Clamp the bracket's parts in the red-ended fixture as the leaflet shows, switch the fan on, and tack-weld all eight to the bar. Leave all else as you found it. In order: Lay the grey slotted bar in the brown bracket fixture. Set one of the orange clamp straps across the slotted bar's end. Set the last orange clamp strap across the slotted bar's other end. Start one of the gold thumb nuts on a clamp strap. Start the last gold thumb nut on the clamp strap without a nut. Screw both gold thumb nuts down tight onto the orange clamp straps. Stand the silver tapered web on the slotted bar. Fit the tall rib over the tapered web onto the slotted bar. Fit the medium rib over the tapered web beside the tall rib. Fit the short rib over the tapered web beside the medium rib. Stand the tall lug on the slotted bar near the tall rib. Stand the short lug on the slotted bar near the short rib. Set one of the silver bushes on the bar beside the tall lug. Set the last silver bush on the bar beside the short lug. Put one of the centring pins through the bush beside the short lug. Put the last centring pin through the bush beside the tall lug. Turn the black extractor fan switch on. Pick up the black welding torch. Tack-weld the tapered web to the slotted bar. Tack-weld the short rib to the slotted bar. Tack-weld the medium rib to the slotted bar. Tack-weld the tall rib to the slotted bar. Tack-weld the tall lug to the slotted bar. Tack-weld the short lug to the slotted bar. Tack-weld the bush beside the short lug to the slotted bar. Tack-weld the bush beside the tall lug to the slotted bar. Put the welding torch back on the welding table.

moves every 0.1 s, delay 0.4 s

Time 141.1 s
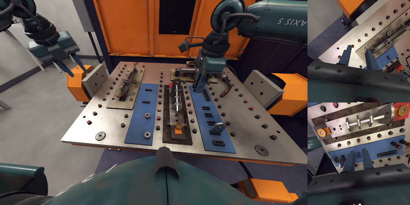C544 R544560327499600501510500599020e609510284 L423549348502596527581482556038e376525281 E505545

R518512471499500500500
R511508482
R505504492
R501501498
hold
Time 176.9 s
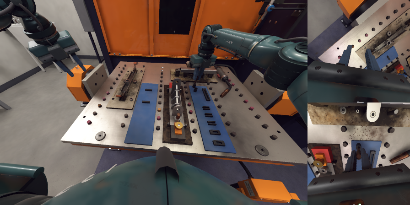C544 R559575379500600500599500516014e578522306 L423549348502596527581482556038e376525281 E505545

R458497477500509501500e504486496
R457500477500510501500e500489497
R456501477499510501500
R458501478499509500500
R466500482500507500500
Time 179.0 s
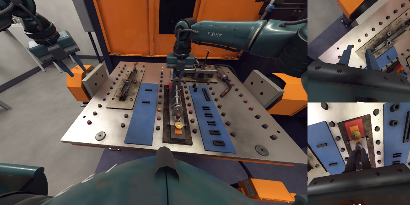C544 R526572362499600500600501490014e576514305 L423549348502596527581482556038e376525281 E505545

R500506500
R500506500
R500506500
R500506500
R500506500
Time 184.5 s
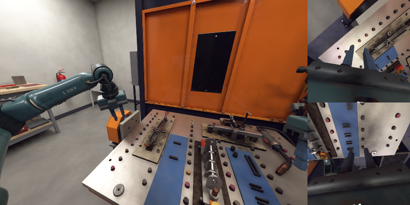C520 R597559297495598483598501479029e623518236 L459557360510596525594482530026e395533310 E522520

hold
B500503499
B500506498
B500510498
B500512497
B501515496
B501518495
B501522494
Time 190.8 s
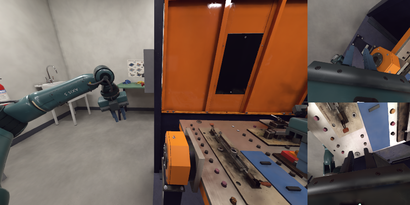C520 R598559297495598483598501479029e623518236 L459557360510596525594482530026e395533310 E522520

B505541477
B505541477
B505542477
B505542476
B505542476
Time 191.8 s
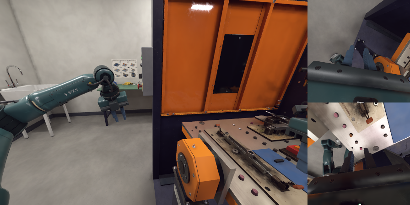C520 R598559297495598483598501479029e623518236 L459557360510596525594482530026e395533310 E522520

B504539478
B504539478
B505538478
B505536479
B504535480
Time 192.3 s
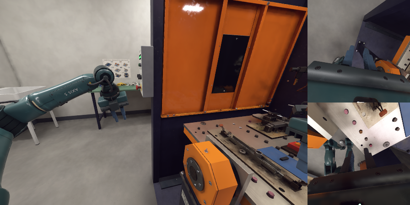C520 R598559297495598483598501479029e623518236 L459557360510596525594482530026e395533310 E522520

B504533481
B503532482
B503530483
B503529484
B503527485
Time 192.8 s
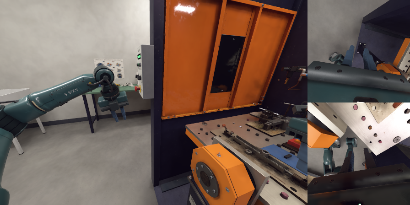C520 R598559297495598483598501479029e623518236 L459557360510596525594482530026e395533310 E522520

B503525486
B503523487
B503521488
B502519489
B501516491
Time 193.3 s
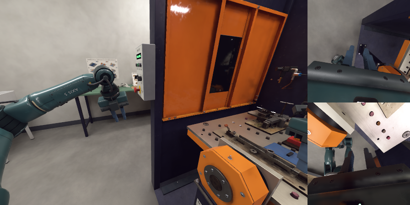C520 R598559297495598483598501479029e622518236 L459557360510596525594482530026e394533311 E522520

B501514492
B501512493
B501510495
B501507496
B501504497
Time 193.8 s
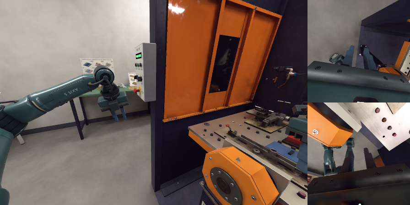C520 R598559297495598483598501479029e623518236 L459557360510596525594482530026e395533310 E522520

hold
hold
hold
hold
L500500500500499500500
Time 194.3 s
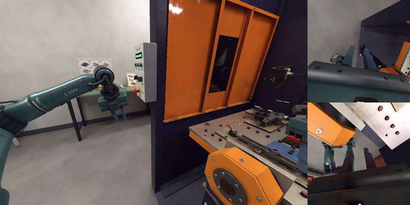C520 R598559297495598483598501479029e623518236 L459557360510596525594482530026e395533310 E522520

L501500500499498499500
L502500500498496497500
L502501500497493496500
L502501500497490495500
L504501500496488494500
L505500500495487493500
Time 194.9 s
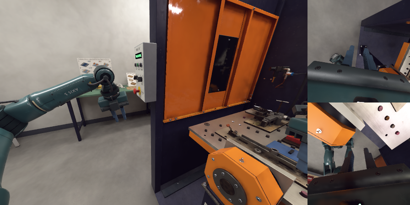C520 R598559297495598483598501479029e623518236 L460557360511596524592481533026e395533310 E522520

L505500500494484491500
L505500500493482490500e498499498
L506501500491480490500e500496499
L507500501490478490500
L508499501489476489500
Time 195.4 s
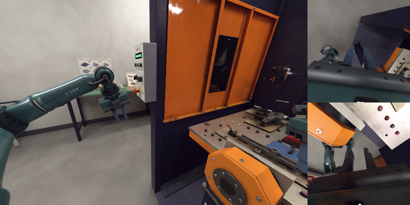C520 R598559297495598483598501479029e623518236 L462558360518596520580474555026e395534310 E522520

L508498502488474488500
L508498502486472488500
L508497502484470487500e499499499
L509495503482469487500e499499499
L509494504481468487500e499499499
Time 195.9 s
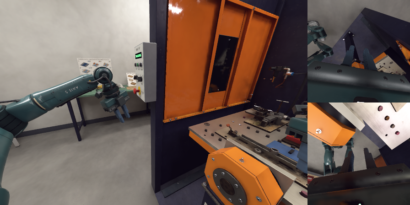C520 R598559297495598483598501479029e623518236 L466557361532594511540476589026e395534310 E522520

L509494505479467487500e500500500
L508492505477466487500e499500499
L508491507475465487500e499501499
L508490508474465487500e499500499
L507489509472466487500e500500500
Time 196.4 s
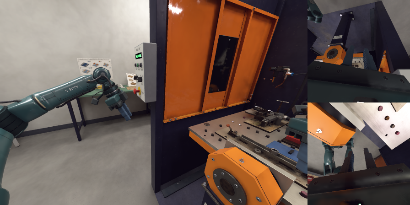C520 R598559297495598483598501479029e623518236 L470555363548588504487503599026e395534310 E522520

L506487510471466487500e499500499
L505486512469466487500e500500500
L504485513468466487500e499500499
L503485514466467486500e499500499
L501484515465469486500
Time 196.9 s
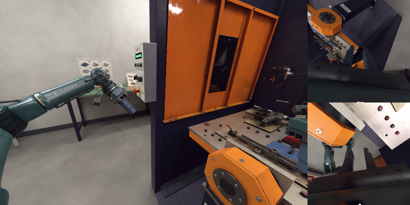C520 R598559297495598483598501479029e623518236 L474549367568573500438558554026e395534310 E522520

L499484516464470486500
L499484517464471486500
L497484518464473485500
L495483519464475484500
L494484519464476484500
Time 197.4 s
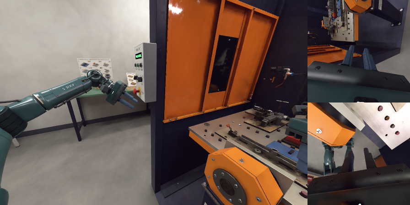C520 R598559297495598483598501479029e623518236 L475541375584554504449581472026e395534310 E522520

L493484519464478484500
L492484519465480484500
L490485519466482484500
L489485518468484484500
L489486517469485484500
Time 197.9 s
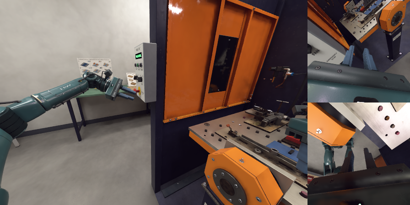C520 R598559297495598483598501479029e623518236 L472532385593534514495550414026e394534310 E522520

L489487517470486484500
L488488516472488484500
L487489515475489485500
L488490514477491486500e500496499
L489490513478492486500
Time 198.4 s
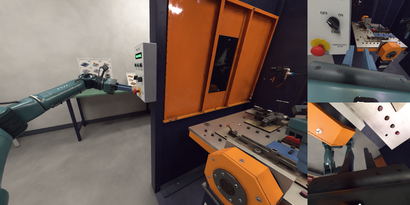C520 R598559297495598483598501479029e623518236 L467525393595519525526498403026e395534310 E522520

L490492512481493487500
L490494510483494489500
L490494509485495490500
L492494507488496491500
L493496506490497493500
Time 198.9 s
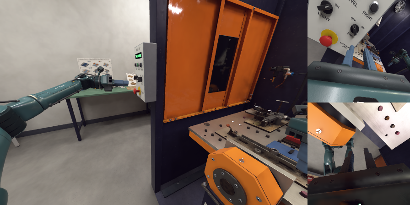C520 R598559297495598483598501479029e623518236 L460520401593506536534449421026e395533310 E522520

L494497505492497495500
L497497503495498496500
L499499501
L499500501499500499500
hold
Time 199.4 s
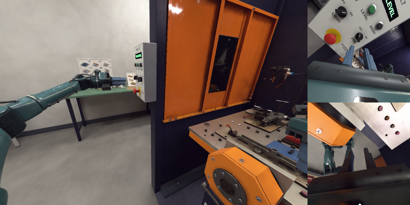C520 R598559297495598483598501479029e623518236 L456517404591501541530430435026e394533310 E522520

hold
hold
L513500505
L525500510501500501500
L534499514
L534499515
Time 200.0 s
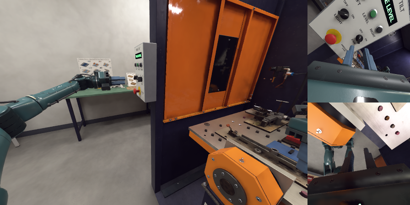C520 R598559297495598483598501479029e623518236 L456517405591500541529429436026e394533310 E522520

L530500513500500500500
L523500510
L518500509
L515500507
L510500504
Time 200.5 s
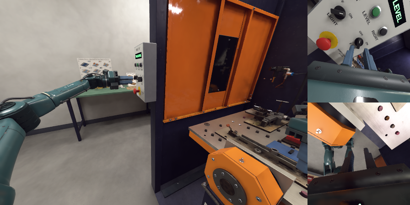C520 R598559297495598483598501479029e623518236 L470517411591501541530430435026e404531317 E522520

L504500501
hold
L499500500500500500474
hold
L500500500
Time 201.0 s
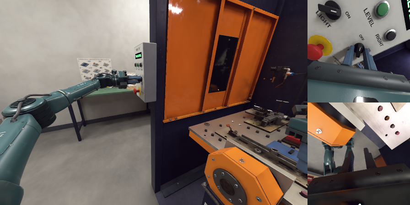C520 R598559297495598483598501479029e623518236 L478517414591501541530430435026e409531320 E522520

hold
hold
hold
L500500500502500501500
L500500500511500505500
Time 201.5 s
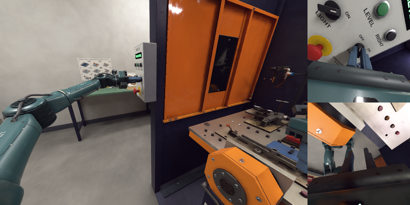C520 R598559297495598483598501479029e623518236 L478517414591501541530430435010e409531320 E522520

L500500500522500510500
L500500500535500516500
L500500500544501520500
L500500500548501522500
L500500500550501522500
L500499499550501523500
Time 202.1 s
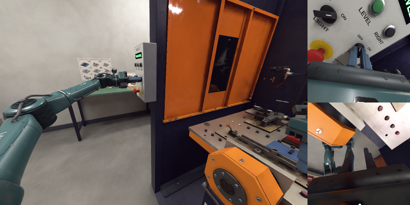C520 R598559297495598483598501479029e623518236 L478517414591501541537457418010e409532320 E522520

L501499499548501522500
L501499499540501518500
L501500499529501513500
L501500498515501507500
L501500498505501503500
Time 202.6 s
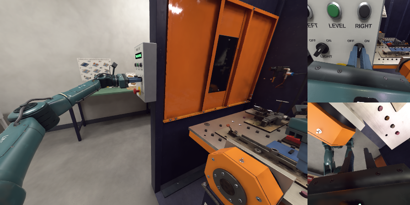C520 R598559297495598482598501479029e623518236 L477517414591501541536549421010e409536321 E522520

hold
hold
L500500500500500500500
hold
hold
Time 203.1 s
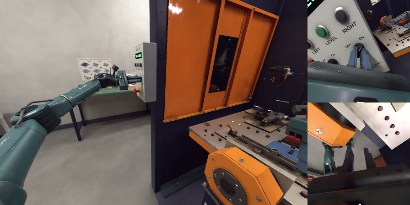C520 R598559297495598482598501479029e623518236 L477517414591501542528572436010e410537321 E522520

hold
L500500499500500500520
hold
hold
hold
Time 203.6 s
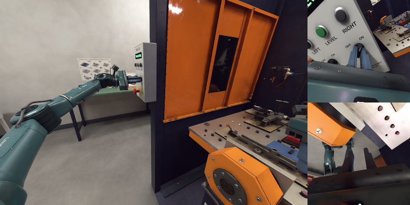C520 R598559297495598483598501479029e623518236 L477517415591501542529572436010e410537322 E522520

hold
L491499496501501501500
L479499489
L468499482503502501500
L465500476506504502522
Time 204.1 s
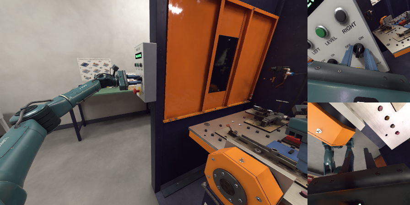C520 R598559297495598483598501479029e623518236 L477517414591501542528572436030e409537321 E522520

L477501474512507504500
L494502473518511506500
L507503472523514508500
L511503470526516509500
L511504468527517509500
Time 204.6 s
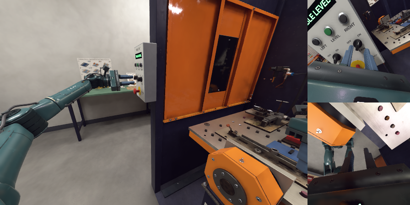C520 R598559297495598483598501479029e623518236 L464517406592501538524577440039e399539314 E522520

L511505468527517510500
L510505468527517510500
L510505468527517509500
L509505468527517509500
L509507469527517510500
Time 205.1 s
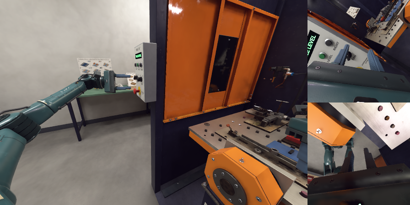C520 R598559297495598483598501479029e623518236 L468519389599506511496598481052e398541314 E522520

L509506469528517510500
L509506470527517509500
L508506470527517509500e499493498
L507507471527517509500
L507507471527516510500
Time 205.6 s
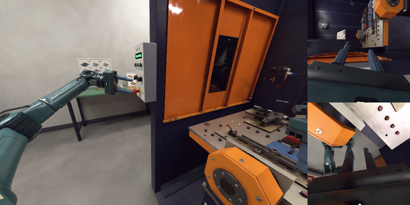C520 R598559297495598483598501479029e623518236 L473522374597522489482594528052e399540314 E522520

L507507471527516510500
L507506472527517509500
L507507474526517509500
L506506477523514508500
L505504481519512507500
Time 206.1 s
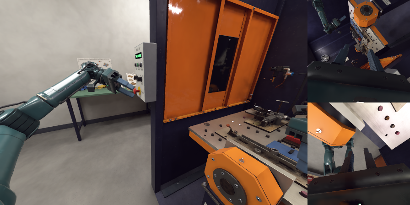C520 R598559297495598482598501479029e623518236 L477525357584549478484561578052e398536313 E522520

L503503486514509505500
L503502491509506503500
L501501495505503502500
hold
hold
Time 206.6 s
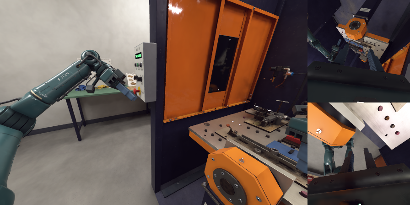C520 R598559297495598483598501479029e623518236 L480528346571568482500525597052e398535313 E522520

hold
E498503
E486521
E466550
E447578
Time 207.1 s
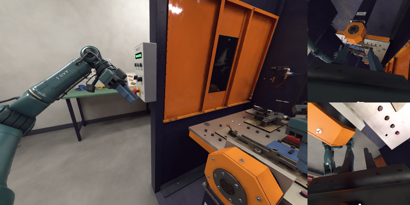C520 R598559297495598483598501479029e623518236 L481528345569570484502521598052e398534313 E522520

E439590
E447579
E466551
hold
hold
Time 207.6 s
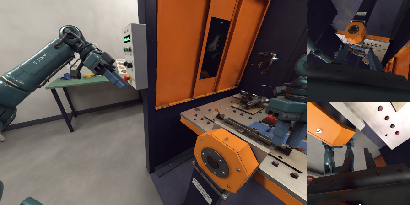C531 R587555312498598482600501493029e621514255 L465524343571570493489521597052e387530300 E514532

hold
hold
hold
hold
hold
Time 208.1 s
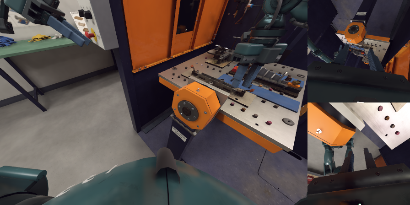C544 R574550327501598482600501508029e616510276 L448520339571570504474521594052e378526285 E505545

hold
B500497501
B500494502
B500492504
B500490505
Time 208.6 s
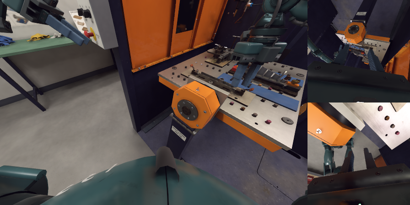C545 R574550327501598482600501508029e616510276 L448520339571570504474521594052e378526285 E505545

B500487506
B500484507
B500482508
B500480509
B500478509
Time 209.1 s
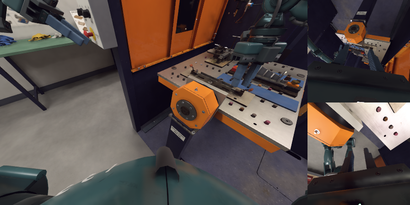C545 R574550327501598482600501508029e616510276 L448520339571570504474521594052e379526284 E505545

B500475510
B500473512
B500471513
B500470514
B500468514
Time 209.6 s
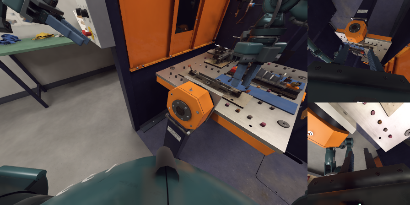C545 R574550327501598482600501508029e616510276 L448520339571570504474521594052e378526285 E505545

B500466515
B500465515
B500464516
B500462516
B500461517
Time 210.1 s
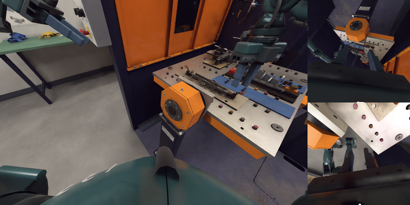C545 R574550327501598482600501508029e617510277 L448520339571570504474521594052e379526284 E505545

B500460517
B500460518
B500459518
B500459519
B500458518
